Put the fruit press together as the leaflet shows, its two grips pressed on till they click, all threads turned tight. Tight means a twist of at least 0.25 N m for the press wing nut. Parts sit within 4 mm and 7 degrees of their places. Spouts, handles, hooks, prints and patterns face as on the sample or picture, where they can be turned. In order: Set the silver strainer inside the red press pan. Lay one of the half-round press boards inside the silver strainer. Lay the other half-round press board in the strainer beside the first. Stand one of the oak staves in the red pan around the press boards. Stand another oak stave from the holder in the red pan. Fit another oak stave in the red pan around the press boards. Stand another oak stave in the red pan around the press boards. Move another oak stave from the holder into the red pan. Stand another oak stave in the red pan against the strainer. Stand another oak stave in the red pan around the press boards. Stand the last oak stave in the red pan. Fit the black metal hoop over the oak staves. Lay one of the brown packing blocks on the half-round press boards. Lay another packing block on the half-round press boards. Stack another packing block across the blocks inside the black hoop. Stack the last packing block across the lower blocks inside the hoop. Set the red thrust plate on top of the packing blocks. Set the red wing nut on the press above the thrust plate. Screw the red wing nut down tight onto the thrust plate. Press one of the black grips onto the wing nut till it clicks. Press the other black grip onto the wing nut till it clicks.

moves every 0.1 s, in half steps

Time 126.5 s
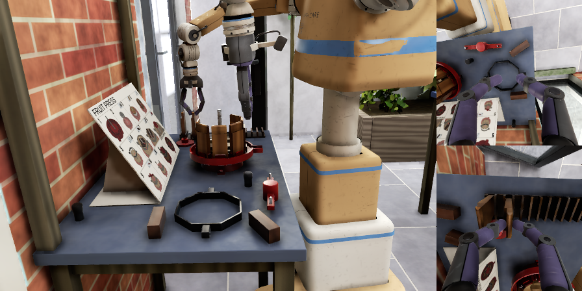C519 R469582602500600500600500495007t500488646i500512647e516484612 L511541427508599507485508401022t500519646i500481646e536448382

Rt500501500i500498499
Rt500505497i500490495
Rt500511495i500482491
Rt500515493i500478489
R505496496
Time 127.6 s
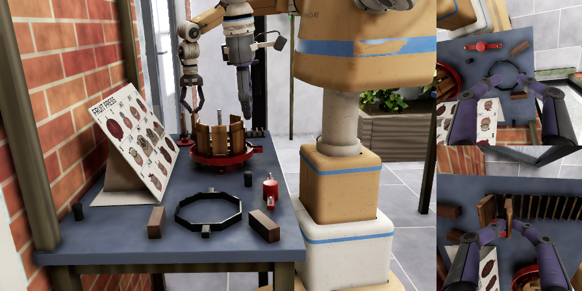C519 R469579602500600500600500495003t500489645i500509646e516482613 L511541427508599507485508401022t500519646i500481646e536448382

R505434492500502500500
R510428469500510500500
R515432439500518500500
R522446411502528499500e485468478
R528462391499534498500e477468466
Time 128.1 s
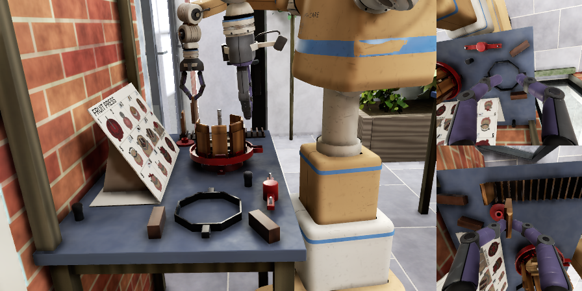C519 R472564591499600501598501483003t500489645i500509646e518474613 L511541427508599507485508401022t500519646i500481646e536449382

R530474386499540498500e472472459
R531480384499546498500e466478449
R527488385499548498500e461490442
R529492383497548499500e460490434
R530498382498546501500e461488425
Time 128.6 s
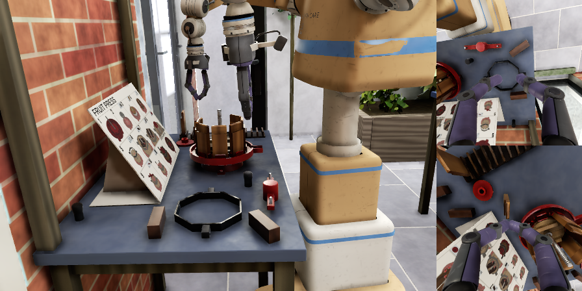C519 R479560563500600501585501447000t500493644i500504644e510469600 L511541427508599507485508401022t500519646i500481646e536449382

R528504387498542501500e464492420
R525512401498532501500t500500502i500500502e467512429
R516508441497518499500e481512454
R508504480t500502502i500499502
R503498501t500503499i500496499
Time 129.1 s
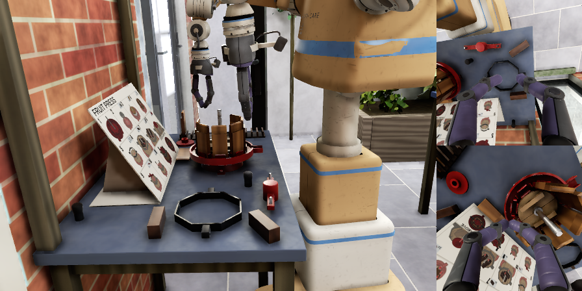C519 R483562543500600501571501429000t500492647i500506647e504469587 L511541427508599507485508401022t500519646i500481646e536449382

Rt500508496i500488495
Rt500505498i500493497
hold
R502488499500510500500t500495502i500504501
R503474501500522500500t500467506i500532506
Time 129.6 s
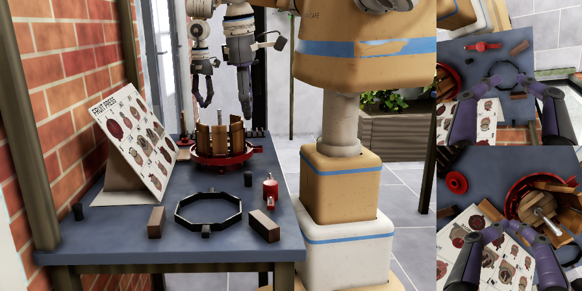C519 R483561543500600500569500428000t500492647i500506647e504469587 L511541427508599507485508401022t500519646i500481646e536449382

R503456501500540500500t500446502i500558502e507468497
R504442500500554500500t500446496i500557497e512454498
R504436500500558500500e515448494
R504440500500554500500e516454496
R503454501500542500500e511468496
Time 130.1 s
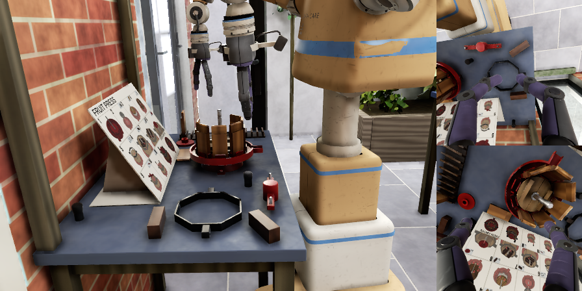C519 R484548543500600500533500406121t500430646i500568647e507458588 L511541427508599507485508401022t500519646i500481646e536449382

R503468501500530500500
R503480501500518500500
R503490501
hold
hold
hold
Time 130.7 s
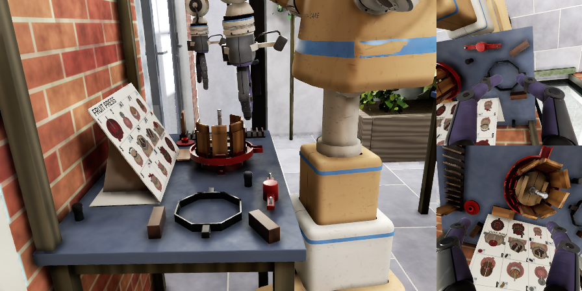C519 R484544543500600500519500402124t500429646i500570646e508456588 L511541427508599507485508401022t500519646i500481646e536449382

hold
R503498501
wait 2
R503498501 B499502502
B496510514
B490522532
R506496493 B484534549
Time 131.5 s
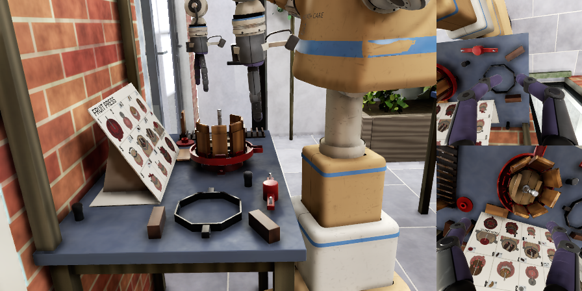C519 R483544533500600500524500403124t500429646i500570646e507456581 L518541419508599507491507401022t500519646i500481646e543449376

B480540558
B480541559
B484534549
B490522531
hold
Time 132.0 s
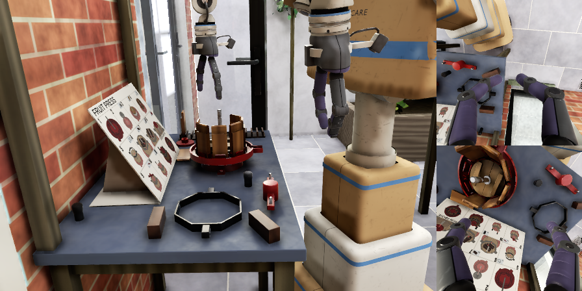C519 R490544500499600501540501408124t500429646i500570646e504456550 L542541392506599509507508401022t500519646i500481646e575449355

hold
hold
hold
hold
hold
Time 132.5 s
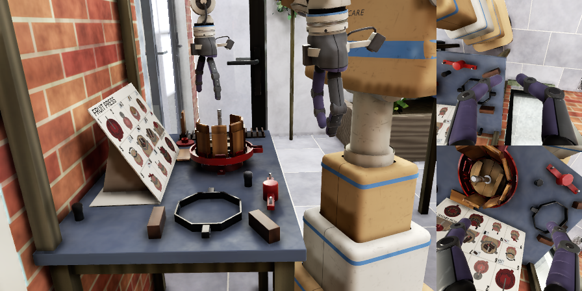C519 R489544501500600500540500408124t500429646i500570646e504456549 L542541393507599509507508401022t500519646i500481646e576449355

hold
hold
hold
hold
R494492517500502500500e505492509
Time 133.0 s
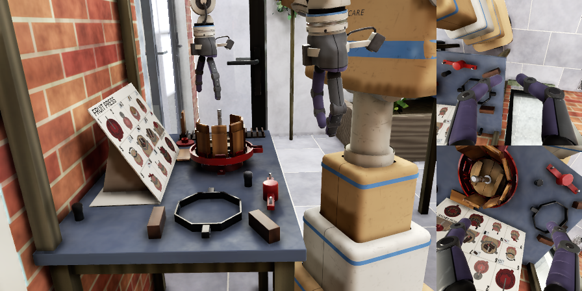C519 R489544501500600500540500408124t500429646i500570646e504456549 L541541393507599508507508401022t500519646i500481646e576449355

R484488536500506500500e508490522
R468506563500510500500
R456530583500512500500
R451552593500516500500
R451564593500520500500
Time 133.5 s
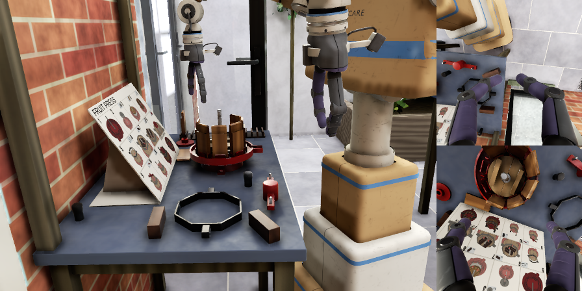C519 R479551519500600500530500405124t500429646i500570646e505459560 L541541393507599509507508401022t500519646i500481646e576449355

R456570587501522502500
R457574580501524502500
R460580575501524502500
R462586570501524502500e493568515
R468594563501522502500
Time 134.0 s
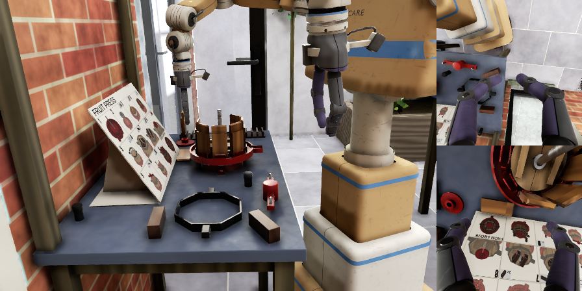C519 R468572538501600500509500400124t500429646i500570646e504473569 L541541393506599508507508401022t500519646i500481646e576449355

R472598555501518502500
R481594539501514502500
R488584524499512503500
R495564510499508503500
R499542503
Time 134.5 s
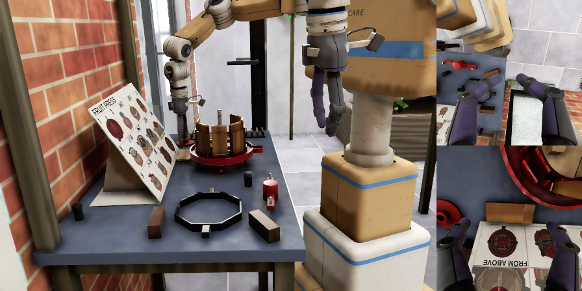C519 R463593547501600500499500400124t500429646i500570646e502489567 L541541393507599508507508401022t500519646i500481646e576449355

R502520499501502502500
hold
hold
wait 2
R502496499
R501504497
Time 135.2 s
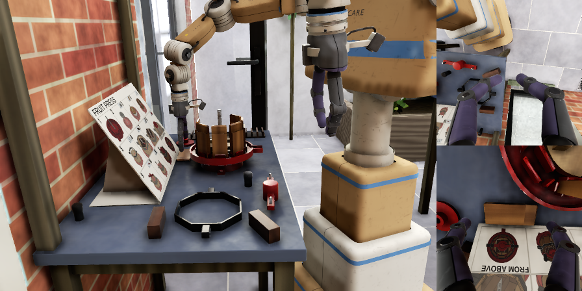C519 R463595547500600500498500400124t500429646i500570646e502491566 L541541393507599508507508401022t500519646i500481646e576449355

R501520497
R503534497
R503538497
R503534497
R502528499
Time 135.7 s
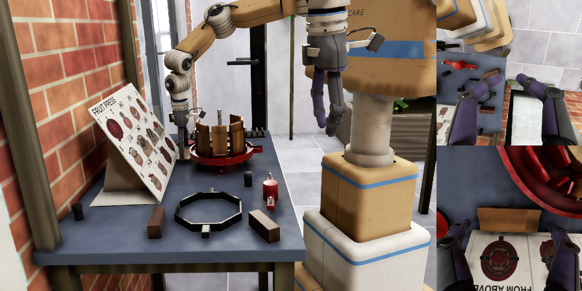C519 R463603546500600500498500400124t500429646i500570646e502497562 L541541393507599508507508401022t500519646i500481646e576449355

R502516499t500514500i500488500
R504508499
R502500499t500511500i500489500
Rt500499501i500495502
Rt500505503i500485504
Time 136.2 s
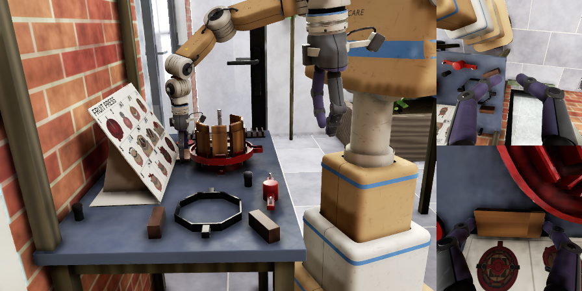C519 R463606546500600500498500400107t500439646i500562646e502499561 L541541393507599508507508401022t500519646i500481646e576449355

Rt500513503i500475503
Rt500515502i500477502
R505496502t500518501i500476501
R506492504
R511486513500504500500i500475501
